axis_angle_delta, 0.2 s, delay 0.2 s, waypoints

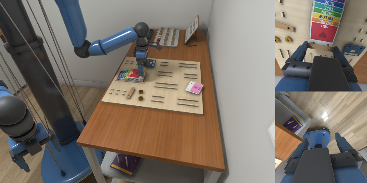R 474 -166 90, 0 0 -100, 0 -100 0, 94. L 291 453 73, 0 0 -100, -58 81 0, 89. Base. Camera 940 -117 626, -60 48 -64, 66 75 -5

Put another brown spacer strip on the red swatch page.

right position: 0.0 0.0 0.0
left position: 0.0 0.0 -0.3; rotation: -0.71 -0.70 -0.12 0.3; gripper: 8.5
base: 0.0 0.0 0.0
